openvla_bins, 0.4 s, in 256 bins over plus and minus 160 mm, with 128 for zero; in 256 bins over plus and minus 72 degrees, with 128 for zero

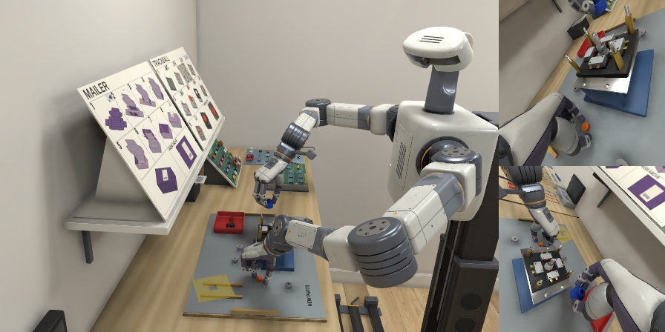R 61 112 1315, -3 93 36, -84 17 -51, 22, tips 15 28 124, 24 64 126, 7 65 125, -10 42 58, -22 41 52. L 30 309 1156, -2 93 36, 71 27 -65, 13, tips 15 -27 124, 15 -67 125, 7 -43 74, -10 -40 66, -21 -39 60. Base. Camera 1579, 2 -93 -36

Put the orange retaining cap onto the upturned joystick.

137 132 69 128 120 125 19 128 128 128 128 128 128 128 128 128 128 128 128 128 128 128 128 128 128 128 128 128 35 128 128 128 128 128 128 128 128 128 128 128 128 128 128 128 128 128 128
